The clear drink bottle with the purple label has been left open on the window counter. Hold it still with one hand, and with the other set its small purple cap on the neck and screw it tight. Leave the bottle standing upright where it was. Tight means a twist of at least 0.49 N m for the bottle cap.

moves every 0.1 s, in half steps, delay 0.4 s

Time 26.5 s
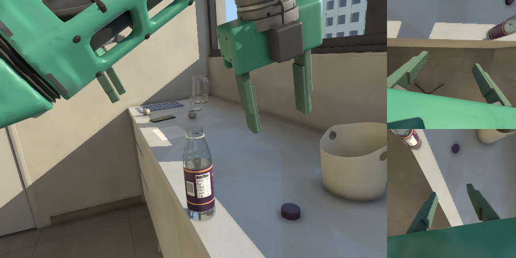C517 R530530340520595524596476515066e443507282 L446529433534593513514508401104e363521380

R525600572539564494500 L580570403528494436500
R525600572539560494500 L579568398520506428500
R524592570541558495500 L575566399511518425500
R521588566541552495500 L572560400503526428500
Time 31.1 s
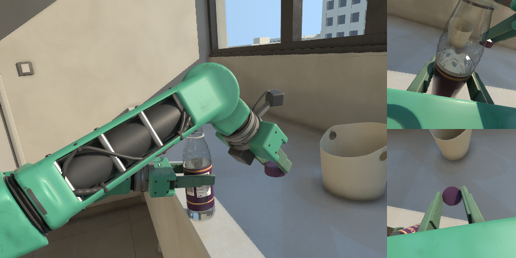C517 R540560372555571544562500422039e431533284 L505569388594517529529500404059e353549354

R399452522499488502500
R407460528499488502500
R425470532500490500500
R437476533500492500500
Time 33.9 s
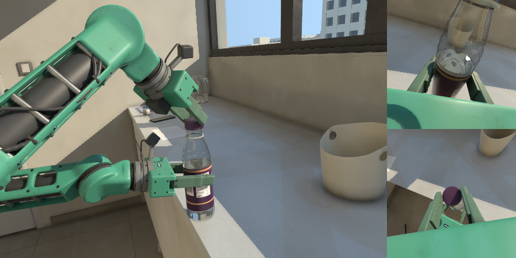C517 R500538389544571555578500437039e420534286 L505569388594517529529500404058e353549354

hold
R497510501
R495506502
R496504500
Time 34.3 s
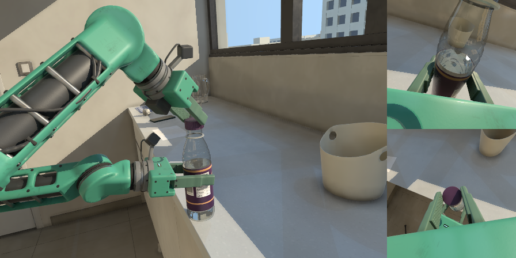C517 R500538389544570556578500437039e420534286 L505569388594517529529500404058e353549354

R494504498
R500504496
R502504494
R506504496
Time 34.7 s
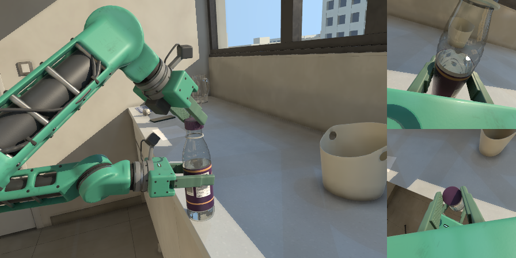C517 R500538389544570556578500437039e420534286 L505569388594517529529500404058e353549354

R506504500
R505498504
R504498506
R500498506
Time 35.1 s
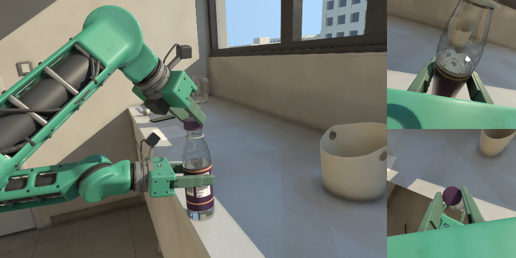C517 R499538389544570556578500438039e420534286 L505569388594517529529500404058e353549354

R498498506
R494498504
R496500500
R498504499
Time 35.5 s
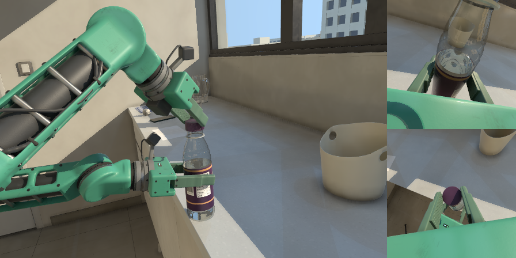C517 R500538389544571555578500438039e420534286 L506569388594518529529500404058e353549354

R501508498
R503510499
hold
hold
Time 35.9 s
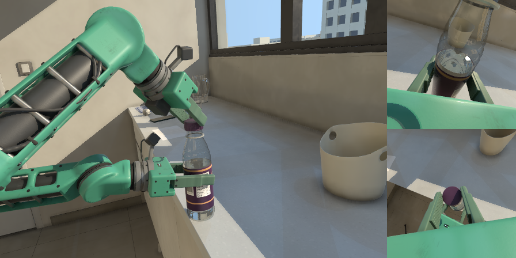C517 R499538389544571555578500437039e420534286 L505569389594517529529500404058e353549354

hold
R500506500
R500512500
R500516500
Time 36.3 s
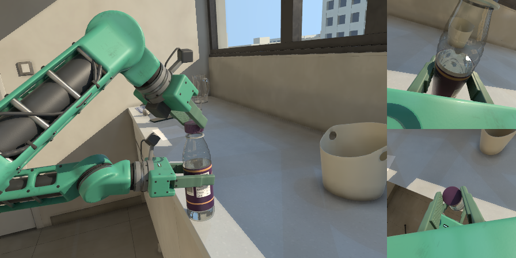C517 R499540389544571555578500438039e420534286 L505569388594517529529500404058e353549354

R500514500500502500500
R503512499500518500500
R503512497500536500500
R504512495500556500500
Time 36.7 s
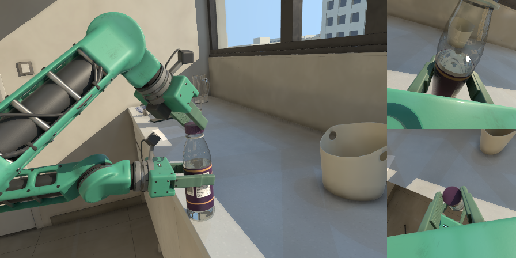C517 R500540389544571555578500437039e419535285 L505569388594517529529500404058e353549354

R505512493500570500500
R506512491499576502500
R504512491499578502500
R504512491499578502500
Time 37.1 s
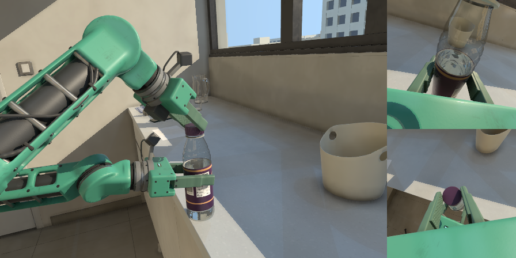C517 R500541389550570551571500430039e418535286 L505569389594517529529500404058e353549354

R502512490500578500500
R499512491500578500500
R499512491502578501500
R499512491501578503500
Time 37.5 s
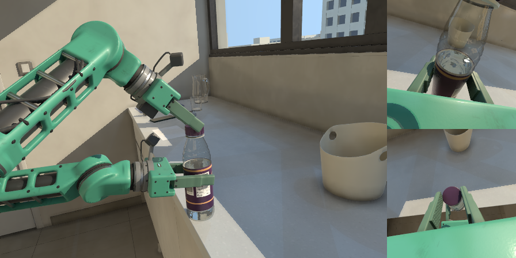C517 R501541387567571524533500406039e417531295 L505569389594517529529500404058e353549354

R497512490502574501500
R497512492502564501500
R494512493502554501514
R496512494502538501500
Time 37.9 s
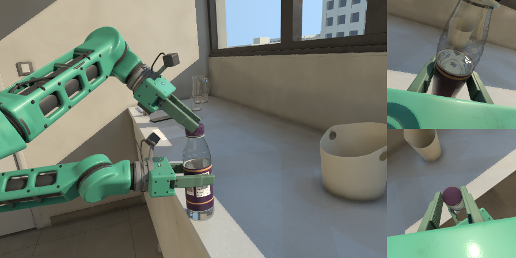C517 R501541386571570493490500401039e420519309 L505569389594517529529500404058e353549354

hold
hold
hold
hold
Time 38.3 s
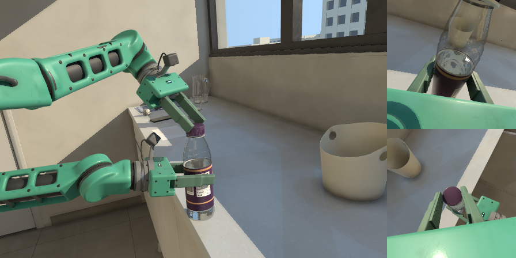C517 R501541385560570462448499415039e426500323 L505569389594517529529499404058e353549354

hold
R499500502505492504500
R499500504508478512500
R499500504512466520500
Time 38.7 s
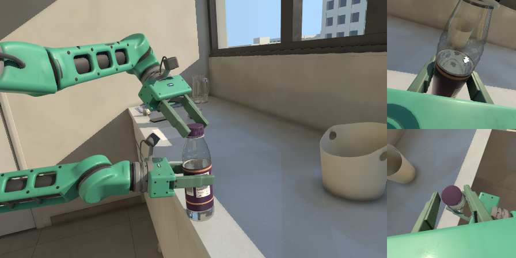C517 R500543384555570455438499422053e427495326 L505569388594517529529500404058e353549354

R498502506515448532500
R497506507519426544500
R497508507516410556500
R493508506507402563500
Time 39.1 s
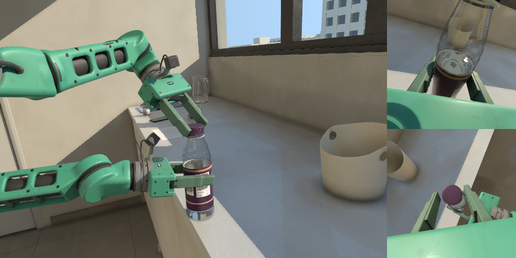C517 R500542385555573461442500418053e427499323 L505569388594517529529500404058e353549354

R493506508497400566500
R490506504487400566500
R491504501484400552500
R494500498486398531500
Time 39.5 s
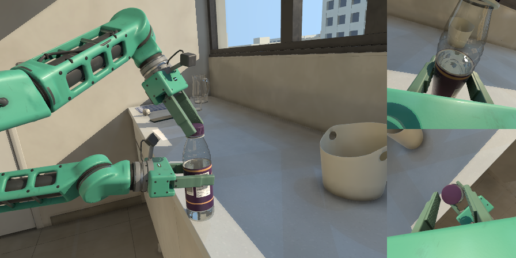C517 R499543386544589491481499402053e427511311 L505569388594517529529500404058e353549354

R496500499493400512500
R498502499497400503500
R500500500498414499500
R502498501500432500474
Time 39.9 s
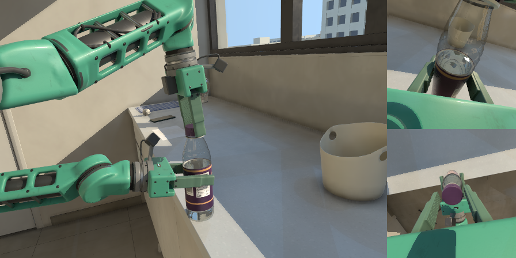C517 R498544387506600502545499411053e438500311 L505569388594517529529500404058e353549354

R500498500500456500500
hold
hold
hold
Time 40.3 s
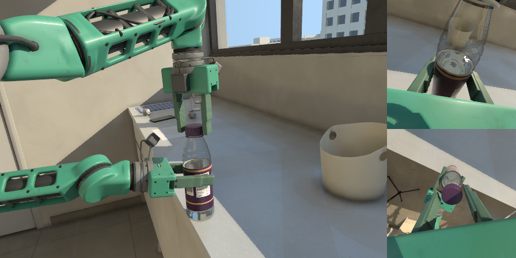C517 R497545386500600500586500449053e440494312 L505569388594517529529500404058e353549354

hold
hold
hold
hold
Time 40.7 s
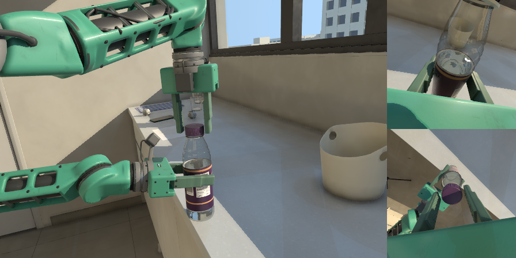C517 R497545386500600500596500472050e440493312 L505569388594517529529500404058e353549354

hold
hold
R500500500500512500500
R500500500500532500500
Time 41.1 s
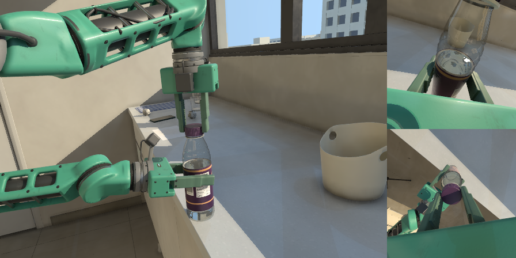C517 R497545386500600500596500472040e440493312 L505569388594517529529500404058e353549354

R500500500500562500500
R500500500500588500500
R499500502500606500500
R501500503500612500500
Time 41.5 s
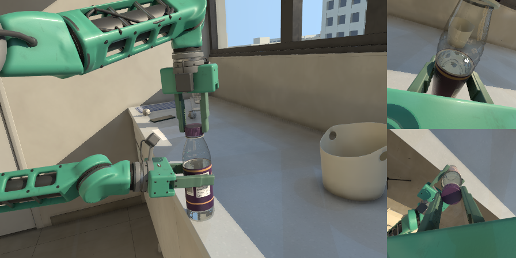C517 R497545386500600500596500471039e440493312 L505569388594517529529500404058e353549354

R499500502500616500500
R500500500502616501500
R500500500502618501500
R501500503502616501500
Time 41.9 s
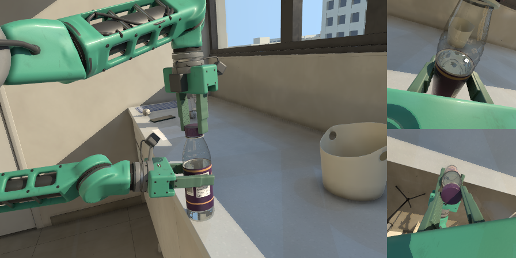C517 R497545386500600500576500435039e440496312 L505569388594517529529500404058e353549354

R501500503502618501500
R499500502502616501500
R499500502503616499500
R501500503503616499500
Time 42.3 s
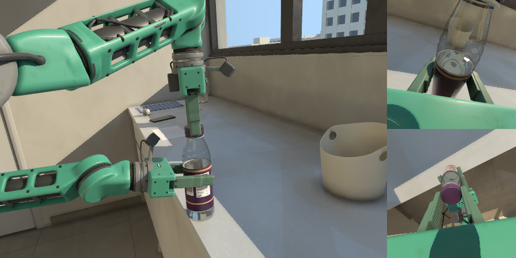C517 R497545386500600500503500400039e441499313 L505569388594517529529500404058e353549354

R501500503503616499500
R501500503503614499500
R501500503503612499500
R501500503503604499500
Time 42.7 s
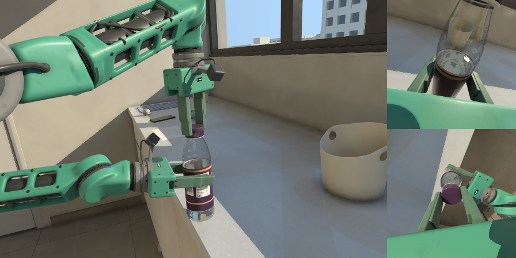C517 R497545386500600499433499426039e441502313 L505569388594517529529500404058e353549354

R502500501501592498500
R502500501501580498500
R500500500500566500500
R499500502500552500500
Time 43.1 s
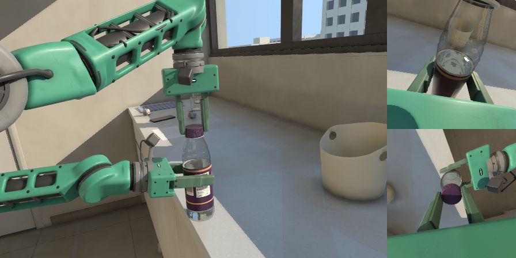C517 R497545386499600499401499490039e441504314 L505569388594517529529500404058e353549354

R499500502500536500500
hold
R498500499
hold
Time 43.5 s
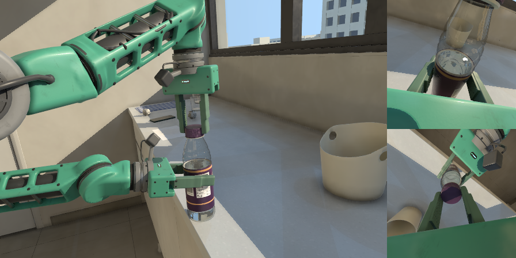C517 R498545386500600500408500539039e441505314 L506569388595516526527500404058e353549354

hold
hold
hold
hold
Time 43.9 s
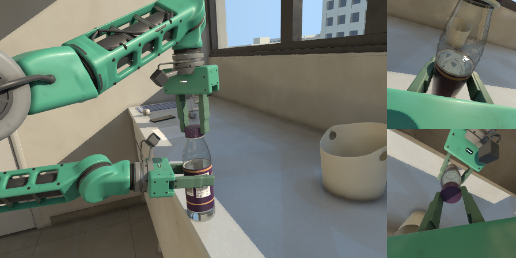C517 R498545386501600500414501550039e441505314 L506569388595516526526499404058e353549354

hold
R497500501499506502522 L498500506501494503537
hold
hold
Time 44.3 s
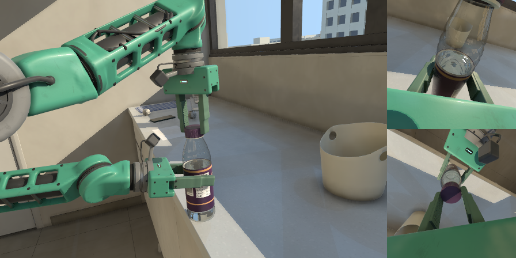C517 R498545386501600500414501551039e441506314 L506569388595516526527500404058e353549354

hold
hold
hold
hold
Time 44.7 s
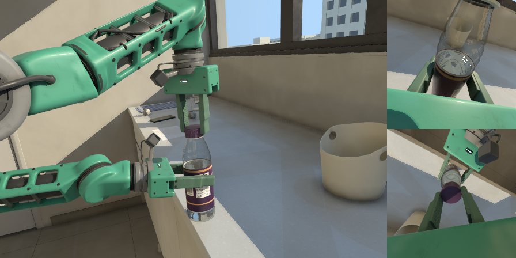C517 R498545386501600500414501551039e442505314 L506569388595516526527500404058e353549354

hold
hold
hold
R501494498 L496500499
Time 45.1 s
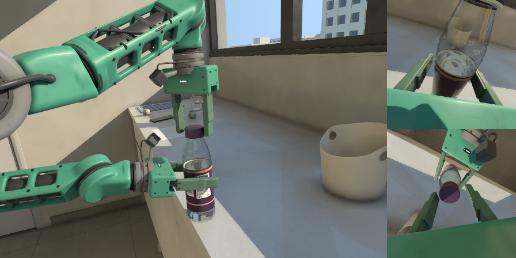C517 R497545386500600500415500553061e441505314 L505569388594517528529500404080e353549354

R501484498 L488498497
R499470497 L473496491
R494458493 L454492486
R490448487 L437490479
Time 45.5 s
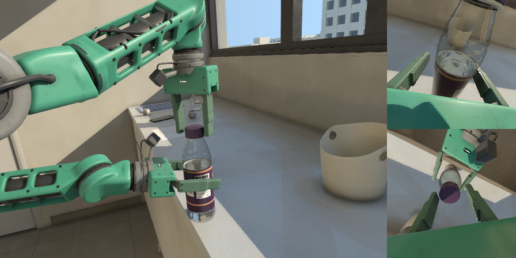C517 R497545386500600500415500553061e442505314 L505569388594517529529500404095e353549354

R486448481 L425488477
R483450478e490484487 L422486475e450510491
R482454475500500500500e488478482 L422484475e418516484
R483460478e486474481 L429486478e450514491
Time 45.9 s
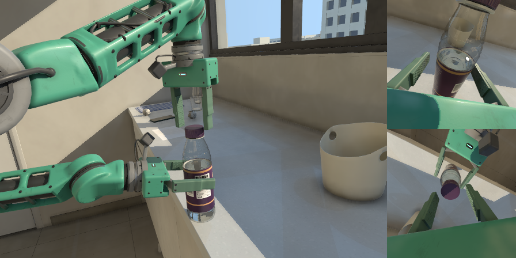C517 R497540386500600500415500553061e442504314 L501568387594517529529500404095e348550353

R486470481e489478485 L440492483e457512494
R490480487e492484488 L461492489e459502494
R496490494 L481496494
hold
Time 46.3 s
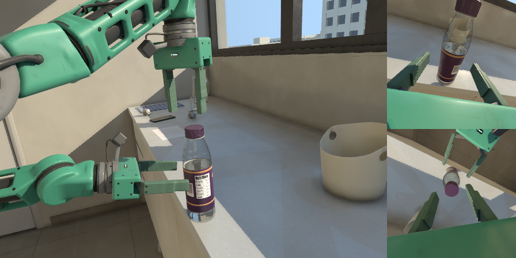C517 R494531382500600500415500553061e440501312 L487565383594517529529500404095e334553350

hold
hold
hold
hold
